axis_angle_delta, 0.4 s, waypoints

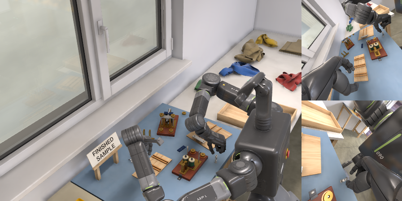R 229 -41 73, -5 -2 -100, -87 -49 5, 10, tips 15 29 125, 15 65 125, 6 44 74, -10 40 66, -21 39 60. L 451 255 191, 0 0 -100, -25 97 0, 37, tips 15 -20 124, 23 -73 125, 6 -73 126, -10 -41 66, -21 -39 59. Base. Camera -118 1156 1167, 43 -72 -54, -87 -49 -4

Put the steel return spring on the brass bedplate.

right position: 0.1 0.0 -3.1; rotation: -0.16 -0.99 0.06 0.4; gripper: 1.1; thumb: 0.0 0.0 0.0; index: 0.0 0.1 0.0; middle: 0.0 0.0 0.0; ring: 0.0 0.0 -0.1; little: 0.1 0.0 0.0
left position: 0.0 0.0 0.0; gripper: 3.7; thumb: 0.0 0.0 0.0; index: 0.0 0.0 0.0; middle: 0.0 0.0 0.0; ring: 0.0 0.0 0.0; little: 0.0 0.0 0.0
base: 0.0 0.0 0.0
